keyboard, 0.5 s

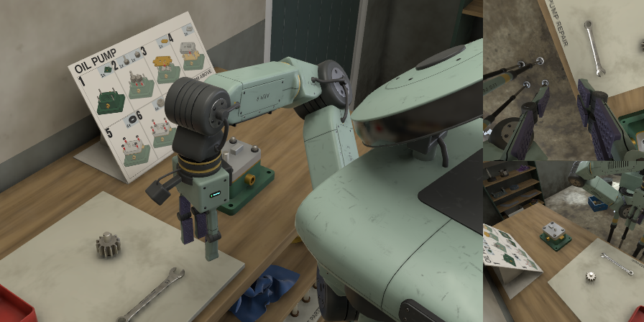R -56 648 704, 0 100 -1, -55 0 84, 43. Base. Camera 848, 1 57 82, 100 -1 0

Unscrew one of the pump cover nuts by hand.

> d11 f8 w104 e56 x23
